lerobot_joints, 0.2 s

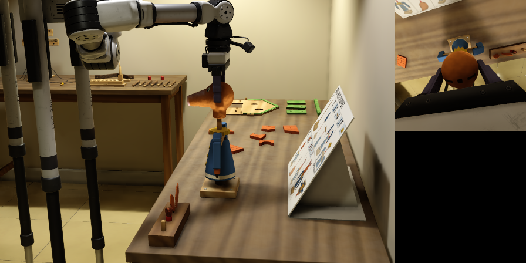R joints 81 108 -81 121 -69 88 40, 618 -116 282, 0 0 -100, 3 -100 0, 78. Torso joints 665. Base. Camera 845 -1643 594, -18 95 -26, 98 18 -2
{"j1.pos": 81.1, "j2.pos": 108.3, "j3.pos": -80.6, "j4.pos": 121.4, "j5.pos": -69.5, "j6.pos": 88.3, "j7.pos": 39.9, "grip.pos": 71, "t1.pos": 664.5, "forward.pos": 0.0, "left.pos": 0.0, "turn_left.pos": 0.0}

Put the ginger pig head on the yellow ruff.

{"j1.pos": 80.9, "j2.pos": 106.9, "j3.pos": -83.2, "j4.pos": 122.5, "j5.pos": -72.1, "j6.pos": 86.5, "j7.pos": 40.5, "grip.pos": 68, "t1.pos": 664.4, "forward.pos": 0.1, "left.pos": 0.0, "turn_left.pos": 0.0}
